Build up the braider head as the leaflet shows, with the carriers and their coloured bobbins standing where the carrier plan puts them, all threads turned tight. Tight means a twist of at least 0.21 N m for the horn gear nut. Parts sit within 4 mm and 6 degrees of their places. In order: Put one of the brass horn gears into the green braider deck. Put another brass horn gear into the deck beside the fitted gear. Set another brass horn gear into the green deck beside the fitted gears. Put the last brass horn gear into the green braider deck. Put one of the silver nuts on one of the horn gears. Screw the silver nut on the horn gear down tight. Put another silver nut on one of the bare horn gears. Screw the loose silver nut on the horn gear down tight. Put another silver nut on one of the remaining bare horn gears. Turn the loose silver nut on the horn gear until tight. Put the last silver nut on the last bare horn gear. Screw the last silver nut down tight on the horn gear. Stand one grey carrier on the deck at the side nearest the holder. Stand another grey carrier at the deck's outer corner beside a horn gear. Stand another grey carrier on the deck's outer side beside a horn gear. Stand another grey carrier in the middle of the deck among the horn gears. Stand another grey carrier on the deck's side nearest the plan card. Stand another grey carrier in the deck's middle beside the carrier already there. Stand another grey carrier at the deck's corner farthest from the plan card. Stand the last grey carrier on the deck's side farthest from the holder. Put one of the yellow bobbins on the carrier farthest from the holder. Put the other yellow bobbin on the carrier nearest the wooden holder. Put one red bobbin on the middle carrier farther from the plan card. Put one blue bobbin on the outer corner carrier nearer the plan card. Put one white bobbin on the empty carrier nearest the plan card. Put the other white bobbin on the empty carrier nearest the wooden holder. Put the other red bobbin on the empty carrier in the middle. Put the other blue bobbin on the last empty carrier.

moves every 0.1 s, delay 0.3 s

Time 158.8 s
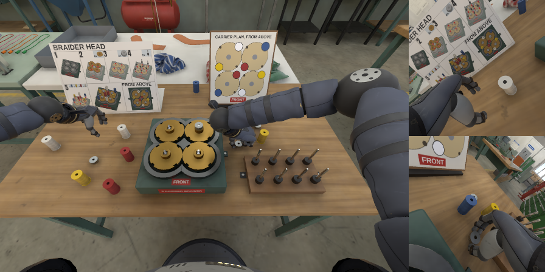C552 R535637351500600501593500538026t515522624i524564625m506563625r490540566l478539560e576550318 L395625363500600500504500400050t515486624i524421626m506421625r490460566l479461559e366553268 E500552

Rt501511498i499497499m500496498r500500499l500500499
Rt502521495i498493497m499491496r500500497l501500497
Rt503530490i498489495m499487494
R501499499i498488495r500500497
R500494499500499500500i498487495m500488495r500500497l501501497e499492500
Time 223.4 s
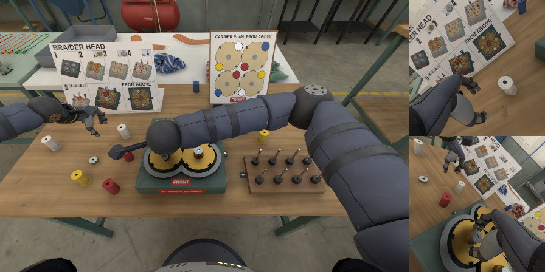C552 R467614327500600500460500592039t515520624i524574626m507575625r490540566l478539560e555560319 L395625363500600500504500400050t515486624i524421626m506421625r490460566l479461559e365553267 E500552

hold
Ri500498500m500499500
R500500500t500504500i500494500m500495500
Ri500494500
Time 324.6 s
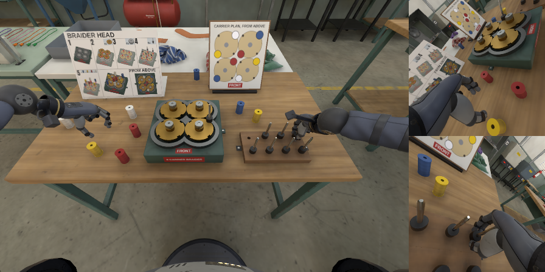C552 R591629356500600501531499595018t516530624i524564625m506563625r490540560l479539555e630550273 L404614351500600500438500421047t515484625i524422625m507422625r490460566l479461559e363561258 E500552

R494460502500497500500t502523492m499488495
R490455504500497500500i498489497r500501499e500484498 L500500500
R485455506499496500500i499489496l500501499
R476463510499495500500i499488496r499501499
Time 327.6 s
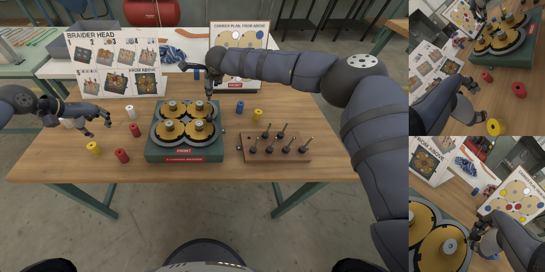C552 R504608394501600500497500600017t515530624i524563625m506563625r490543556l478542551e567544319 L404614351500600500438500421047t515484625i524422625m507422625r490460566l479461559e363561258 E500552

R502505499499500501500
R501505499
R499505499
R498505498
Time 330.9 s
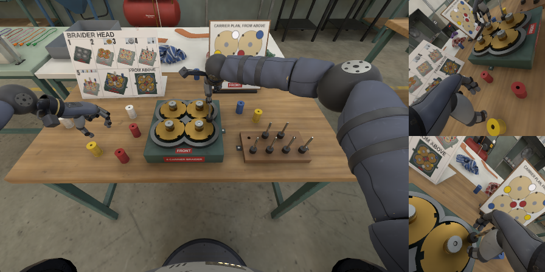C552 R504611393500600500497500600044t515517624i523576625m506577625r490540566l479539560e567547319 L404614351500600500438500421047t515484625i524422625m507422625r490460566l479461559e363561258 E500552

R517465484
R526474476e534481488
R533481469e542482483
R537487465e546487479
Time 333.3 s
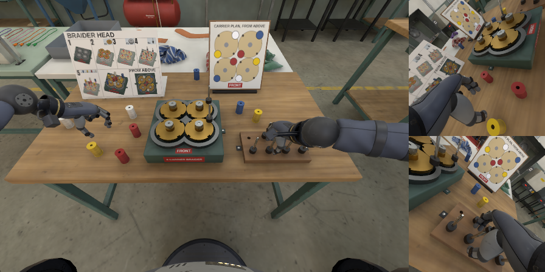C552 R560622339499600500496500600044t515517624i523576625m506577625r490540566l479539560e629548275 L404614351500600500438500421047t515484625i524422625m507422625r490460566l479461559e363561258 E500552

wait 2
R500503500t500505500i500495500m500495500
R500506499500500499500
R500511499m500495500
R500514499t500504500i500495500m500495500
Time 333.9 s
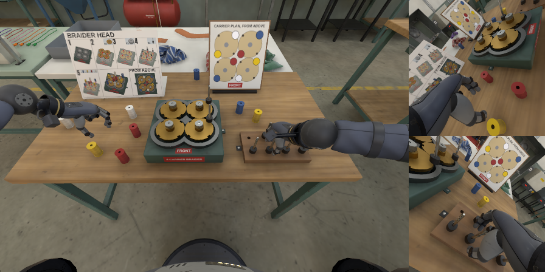C552 R560623339499600500496500600044t515517624i523576625m506576625r490540566l479539560e628549276 L404614351500600500438500421047t515484625i524422625m507422625r490460566l479461559e363561258 E500552

R500513500t500504500m500495500
R500509500t500504500i500495500m500495500
R500504500t500504500i500495500m500495500
Rt500504500i500495500m500495500
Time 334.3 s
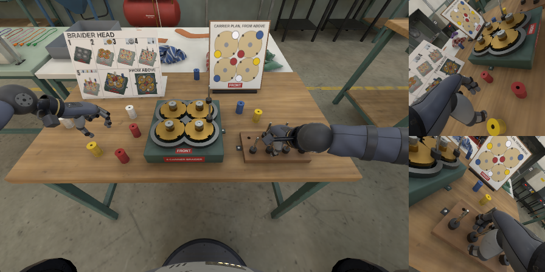C552 R560628339500600500496500600032t515522624i523570625m506570626r490540566l479539560e628551277 L404614351500600500438500421047t515484625i524422625m507422625r490460566l479461559e363561258 E500552

Rt499504500i500495500m500495500
Rt499505500i500495500m500494500
Rt500505499i500498499m500498499
R500501499t501514496i499495498m500494497r500500498l500500498
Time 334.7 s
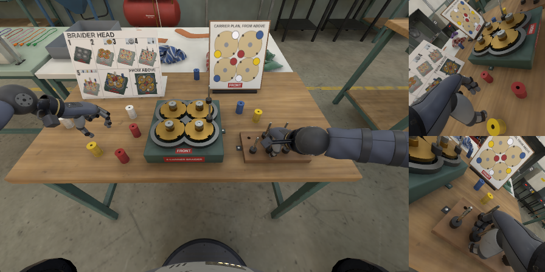C552 R560630339500600500496500600023t516526624i523565625m506564626r490540566l479539560e627552277 L404614351500600500438500421047t515484625i524422625m507422625r490460566l479461559e363561258 E500552

R500501499t503523492i498491496m499490494r500500497
Rt503524491i498489496m499489494l501500497
Ri498487496m499487495r500500497
Rm500488495r500500497l501501497
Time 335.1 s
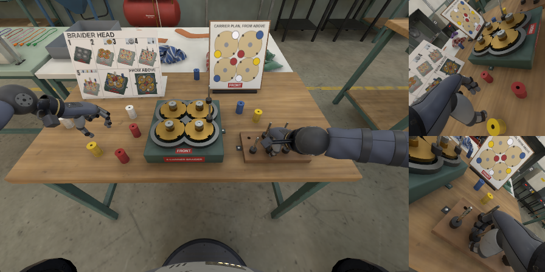C552 R560630339500600500496500600020t515528625i524563625m506563626r490540565l479539560e627552277 L404614351500600500438500421047t515484625i524422625m507422625r490460566l479461559e363561258 E500552

Rt501522492
R500499500r500500497l500500498
R500497500l500500498
R500493500r500501497l500500498
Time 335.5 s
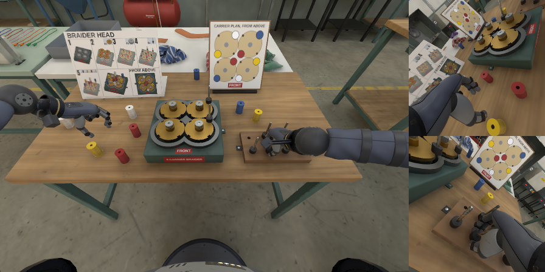C552 R560630339500600500496500600017t516530624i523563625m506562625r490540562l479539556e627552277 L404614351500600500438500421047t515484625i524422625m507422625r490460566l479461559e363561258 E500552

R500486500
R499479500l500501498
R498470500e501486496
R496463500r499501499
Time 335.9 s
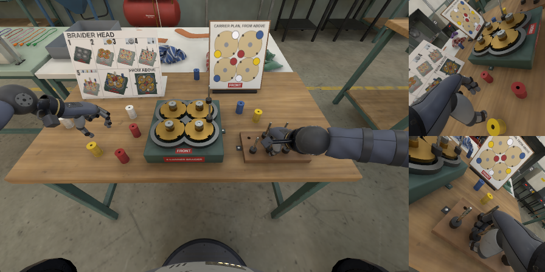C552 R560628339500600500496500600017t516530624i523563625m506562625r490541558l479540553e628551276 L404614351500600500438500421047t515484625i524422625m507422625r490460566l479461559e363561258 E500552

R495456500
R493452500r500501499l500501499
R488455501
R481462502e491480513
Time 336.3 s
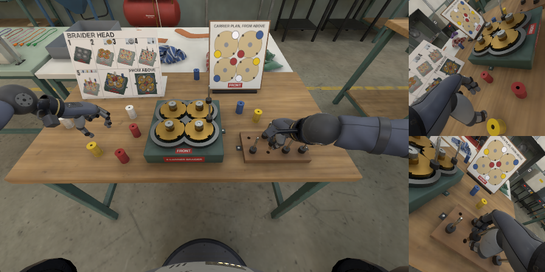C552 R559617339500600501496499600017t516530624i523563625m506562625r490541557l478541552e628546275 L404614351500600500438500421047t515484625i524422625m507422625r490460566l479461559e363561258 E500552

R471474503e482481525
R461485504e475484534
R454493505e468487540
R450497505e461489542
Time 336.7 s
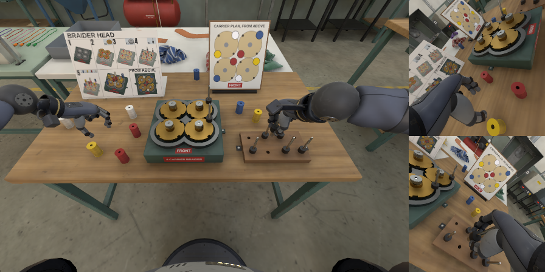C552 R554598339500600500496500600017t516530624i523563625m506562625r490542556l478542551e627539277 L404614351500600500438500421047t515484625i524422625m507422625r490460566l479461559e363561258 E500552

R448500505e456491541
R448501504e454493537
R449499504e453495532
R449500504e452497528
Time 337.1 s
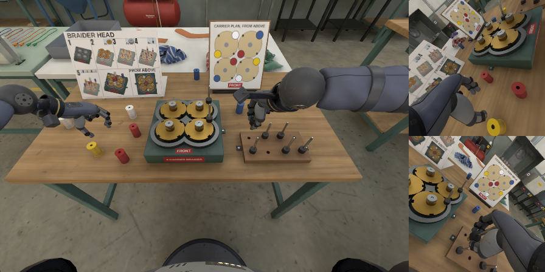C552 R535593341501600500496500600017t516530624i523563625m506562625r490542556l478542551e613533294 L404614351500600500438500421047t515484625i524422625m507422625r490460566l479461559e363561258 E500552

R450504504e451501525
R451508504e452503521
R455514504e455507517
R459521504e458513514
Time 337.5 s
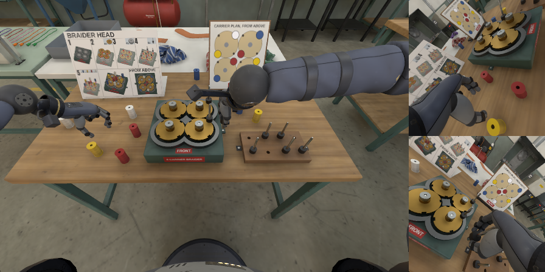C552 R512594343501600500496500600017t516530624i523563625m506562625r490542556l478542551e592530308 L404614351500600500438500421047t515484625i524422625m507422625r490460566l479461559e363561258 E500552

R467523503e465514510
R475522502
R485515501
R493509501
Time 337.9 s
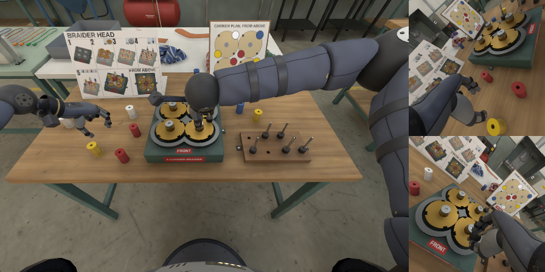C552 R492600345501600500496500600017t516530624i523563625m506562625r490542556l478542551e572533317 L404614351500600500438500421047t515484625i524422625m507422625r490460566l479461559e364561258 E500552

R498504500
hold
hold
hold
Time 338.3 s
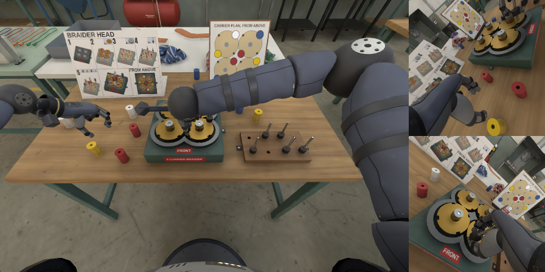C552 R484607346501600500496500600017t516530624i523563625m506562625r490542556l478542551e564538319 L404614351500600500438500421047t515484625i524422625m507422625r490460566l479461559e364561258 E500552

R500500500500500501500
R501501500
R501503501500500502500
R501505501
R502506501
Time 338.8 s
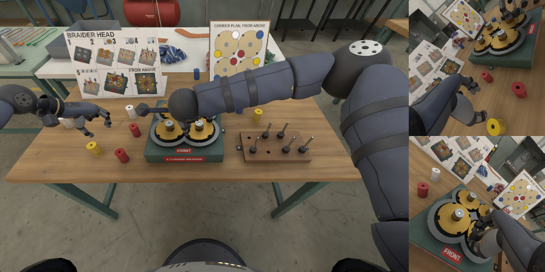C552 R484608346500600500496500600017t516530624i523563625m506562625r490542556l478542551e564538319 L404614351500600500438500421047t515484625i524422625m507422625r490460566l479461559e363561258 E500552

R503506501
R502505501
R501506501
R501509500
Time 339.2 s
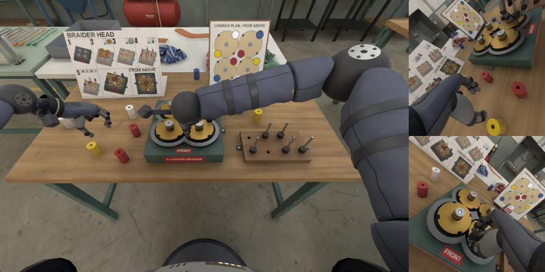C552 R484610347498600500496500600017t516530624i523563625m506562625r490542556l478542551e565540319 L404614351500600500438500421047t515484625i524422625m507422625r490460566l479461559e363561258 E500552

R501510500
R500508500
R500506500
hold
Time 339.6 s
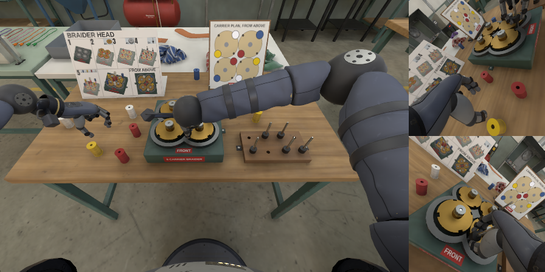C552 R485614347498600500496500600017t516530624i523563625m506562625r490542556l478542551e565542319 L404614351500600500438500421047t515484625i524422625m507422625r490460566l479461559e363561258 E500552

hold
R501501500t500517495i499490497m500491497r500501500
Rt500506499i500497499m500497499
Rt500499500i500501500m500501500r500499500
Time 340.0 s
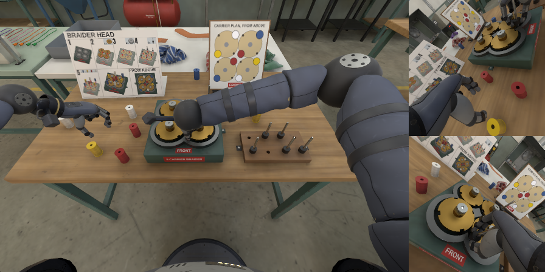C552 R485616347498600500496500600017t516529624i523563625m506562625r490542556l478542551e565544319 L404614351500600500438500421047t515484625i524422625m507422625r490460566l479461559e363561258 E500552

Rt500498500i499503500m500502500r500499500
Rt500498499i499504500m500504500
Rt500497499i500505500m500505500
Rt500490500i500513500m500515500r500500503l500499504
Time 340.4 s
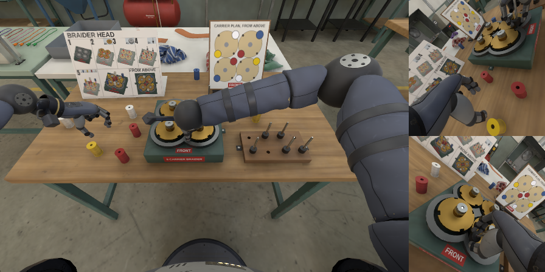C552 R485616347498600500496500600020t515527624i524563625m506562625r490542556l478542551e565544319 L404614351500600500438500421047t515484625i524422625m507422625r490460566l479461559e363561258 E500552

Rt500491500i501515500m500516500r500499503l500499503
Rt500494501i500514500m500515500r500499507l501498506
Ri500509500m500509500l500499503
Rl500500503
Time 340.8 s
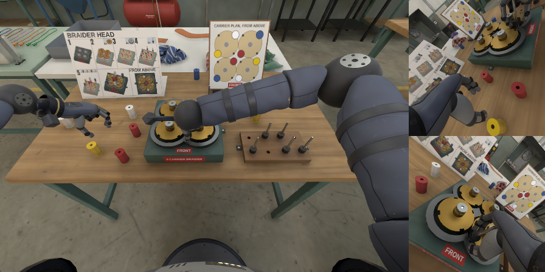C552 R485616347498600500496500600035t515521624i523571625m506571625r490542558l478541553e565544319 L404614351500600500438500421047t515484625i524422625m507422625r490460566l479461559e363561258 E500552

R500500500i500501500m500502501r500500502l500500502
R500499500i501499500m500500501r500500502
R500496500i500496500m500499501l501499502
R500491500i500495501m500498501r500500502
R500480500i500495500m500496500e501487499
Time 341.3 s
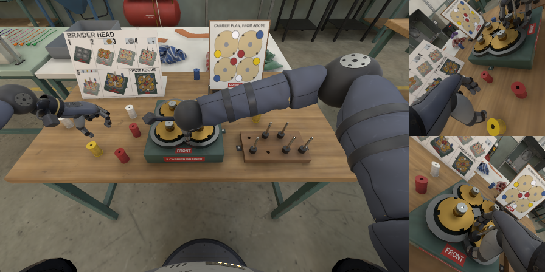C552 R485616347498600500496500600050t515517625i523583625m506582624r490541564l478540557e565544319 L404614351500600500438500421047t515484625i524422625m507422625r490460566l479461559e363561258 E500552

R500469500i500497500m500495500e504478497
R503461500e507477496
R508460500e511479495
R519470502e521481493
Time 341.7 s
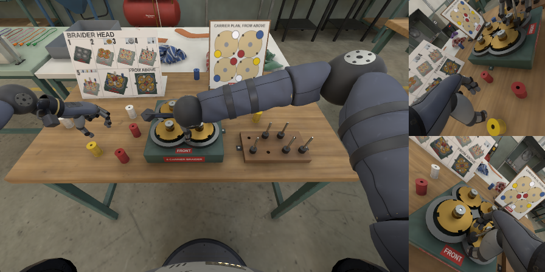C552 R485612347498600500496500600047t515517625i524578626m506580626r491540566l479539559e565542319 L404614351500600500438500421047t515484625i524422625m507422625r490460566l479461559e363561258 E500552

R531484504
R542498505
R549508507
R552513507e546507483
